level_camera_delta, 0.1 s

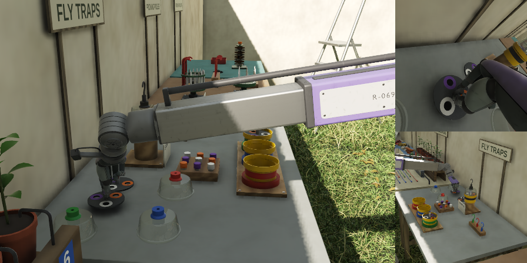R -236 475 968, 0 100 0, -33 0 94, 0, tips 16 39 122, 17 61 122, 6 34 81, -8 29 71, -17 31 62. Base. Camera 521, 0 30 95, 100 0 0

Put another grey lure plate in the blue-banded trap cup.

R537467524500487500500t502519492i502484496m500499497r500499496l500500496 B500500500
